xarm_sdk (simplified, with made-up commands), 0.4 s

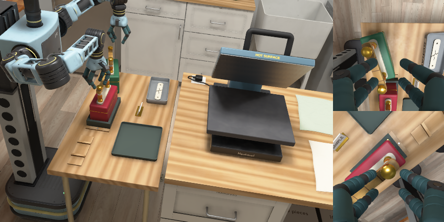R 344 -80 215, 0 0 -100, -67 -75 0, 36, tips 18 -26 131, 19 26 131, -19 26 131, -19 -26 131. L 361 267 261, 0 0 -100, 100 -1 0, 35, tips 18 26 131, 19 -25 131, -19 -25 131, -19 25 131. Base. Camera 736 -1334 1090, -4 79 -61, 99 12 9
right.set_servo_cartesian([343.8, -80.4, 215.0, -179.9, 0.0, -41.7])
right.set_gripper_position(274)
right.move_thumb(18.3, -26.4, 130.6)
right.move_index(18.6, 25.8, 131.0)
right.move_middle(-18.6, 25.5, 131.2)
right.move_ring(-18.6, -25.7, 131.1)
left.set_servo_cartesian([360.8, 267.4, 261.2, 179.9, -0.1, 89.6])
left.set_gripper_position(263)
left.move_thumb(18.4, 25.5, 130.7)
left.move_index(18.6, -25.2, 130.9)
left.move_middle(-18.6, -25.2, 130.9)
left.move_ring(-18.6, 25.4, 131.0)
base.move(0.0, 0.0, 0.0)

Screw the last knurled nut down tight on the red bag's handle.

right.set_servo_cartesian([339.9, -99.3, 214.9, -180.0, 0.1, 20.4])
right.set_gripper_position(272)
right.move_thumb(18.3, -26.2, 130.6)
right.move_index(18.6, 25.7, 131.0)
right.move_middle(-18.6, 25.8, 131.3)
left.set_servo_cartesian([360.5, 267.3, 261.1, 179.9, -0.2, 89.6])
left.move_thumb(18.4, 24.9, 130.6)
left.move_index(18.6, -25.3, 130.9)
left.move_middle(-18.6, -25.3, 130.9)
left.move_ring(-18.6, 25.0, 130.9)
base.move(-0.1, 0.0, 0.0)
